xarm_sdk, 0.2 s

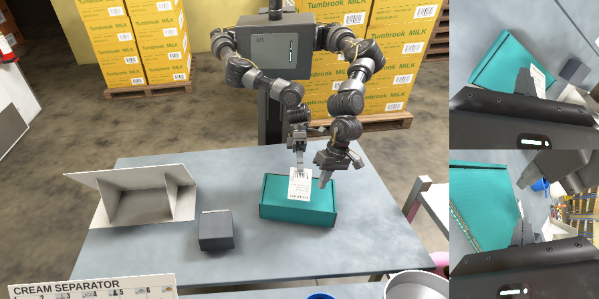R 697 124 966, 82 7 -57, 57 -3 82, 0. L 753 195 948, 26 -26 -93, 42 -84 35, 0. Base. Camera 1464 58 1685, -75 -20 -63, -18 98 -9
right.set_servo_cartesian([697.3, 124.5, 966.3, 124.9, -3.6, 92.1])
right.set_gripper_position(2)
left.set_servo_cartesian([752.6, 195.4, 948.3, 159.5, -6.4, 29.2])
left.set_gripper_position(0)
base.move(0.0, 0.0, 0.0)

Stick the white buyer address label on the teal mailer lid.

right.set_servo_cartesian([694.4, 123.6, 956.6, 124.9, -3.6, 92.1])
right.set_gripper_position(0)
left.set_servo_cartesian([752.7, 195.1, 948.3, 159.4, -6.5, 29.2])
base.move(0.1, 0.0, 0.0)
